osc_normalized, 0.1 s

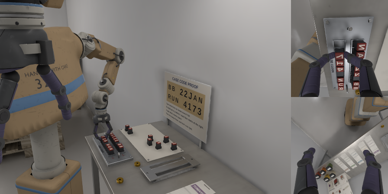R 338 -371 481, 0 0 -100, 0 100 0, 126, tips 0 -74 146, 0 74 147. L 52 371 45, 1 0 -100, 73 68 1, 16, tips 0 17 145, 0 -16 146. Base. Camera 580 -618 630, -26 92 -30, 96 28 0

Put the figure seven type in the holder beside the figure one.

[0.000, 0.000, 0.000, 0.000, 0.000, 0.000, -1.00, 0.000, 0.000, 0.000, 0.000, 0.000, 0.000, 0.001, -0.002, -0.003, 0.000, 0.000, 0.000, 0.98, 0.000, 0.000, 0.000, 0.000, 0.000, 0.000, 0.000, 0.000, 0.000]
